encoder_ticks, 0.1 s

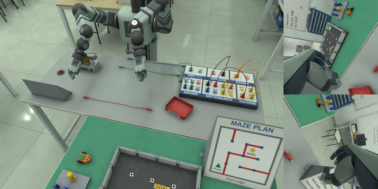R joints 127 17 52 78 66 2 -40, 628 -210 183, 1 -36 -93, 100 1 0, 14, tips 14 21 90, 14 58 91, 5 37 62, -8 34 55. L joints 144 5 26 77 50 -22 -30, 621 227 257, -2 36 -93, -100 -6 0, 14, tips 14 -21 90, 14 -59 92, 5 -37 62, -8 -34 55. Torso joints 647. Base. Camera 1325 474 925, -64 -24 -73, -30 95 -5
3498,2240,2637,2937,2798,2067,1589,14,14,21,90,14,58,91,5,37,62,-8,34,55,3687,2107,2346,2930,2613,1802,1706,14,14,-21,90,14,-59,92,5,-37,62,-8,-34,55,647,0,0,2048

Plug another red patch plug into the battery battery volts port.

3467,2174,2610,2915,2815,2097,1605,14,15,21,90,14,57,91,5,37,63,-8,34,55,3652,2086,2321,2959,2611,1865,1710,15,14,-21,90,14,-59,92,5,-37,63,-8,-34,55,646,0,0,2048
